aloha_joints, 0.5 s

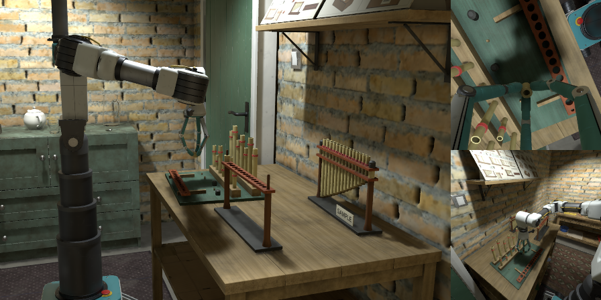R joints 76 31 -88 123 76 -92 -32, 453 -18 935, 1 1 -100, -54 84 0, 13, tips 0 -13 198, 12 7 199, -10 6 199. Torso joints 411. Base. Camera 65 -1854 1333, 26 94 -20, 96 -26 1
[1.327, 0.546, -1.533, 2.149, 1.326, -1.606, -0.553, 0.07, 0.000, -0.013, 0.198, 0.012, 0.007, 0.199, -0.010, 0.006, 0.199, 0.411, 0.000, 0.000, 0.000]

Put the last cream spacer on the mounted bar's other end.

[1.398, 0.885, -1.452, 2.244, 1.460, -1.626, -0.798, 0.00, 0.000, -0.005, 0.196, 0.000, 0.002, 0.194, 0.000, -0.001, 0.195, 0.412, 0.000, 0.000, 0.000]
